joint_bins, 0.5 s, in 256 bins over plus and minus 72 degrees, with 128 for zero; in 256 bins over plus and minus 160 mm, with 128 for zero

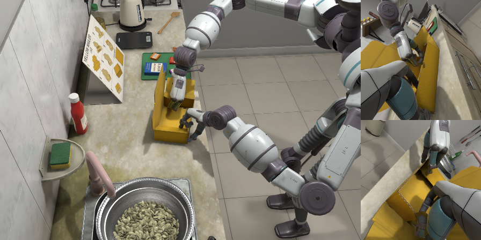R joints 105 44 -107 96 88 -36 -34, 754 -121 928, 28 -14 -95, 19 98 -8, 0, tips 25 43 133, 28 66 135, 8 56 79. L joints 56 41 -48 113 44 -54 -19, 707 69 948, 46 3 -89, -38 91 -17, 38, tips 20 -17 153, 21 -96 154, 9 -54 85. Torso joints 516. Base. Camera 842 1146 2112, -7 -70 -71, -100 9 1

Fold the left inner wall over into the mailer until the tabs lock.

128 128 128 128 128 128 128 0 128 128 128 128 128 128 128 128 128 135 131 122 119 157 140 91 52 128 127 127 128 128 128 128 128 128 128 128 128 128
